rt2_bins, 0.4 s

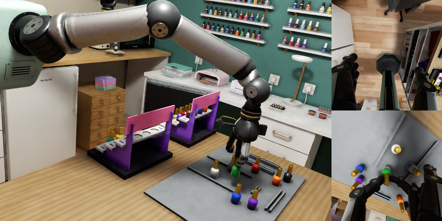R 418 -766 960, -1 0 -100, 83 55 -1, 9, tips 0 -13 144, 23 87 141, 0 13 146, -23 89 140. L 586 78 1158, 0 0 -100, 0 -100 0, 126, tips 0 76 145, 23 -74 147, 0 -74 147, -23 -74 147. Base. Camera -410 -1034 1397, 77 54 -34, 61 -78 14

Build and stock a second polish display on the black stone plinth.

0 120 180 189 128 128 128 255 128 128 128 128 125 129 128 128 128 128 128 128 128 128 128 128 128 128 0 128 128 128 128 128 128 128 128 128 128 128 128 128 128 128
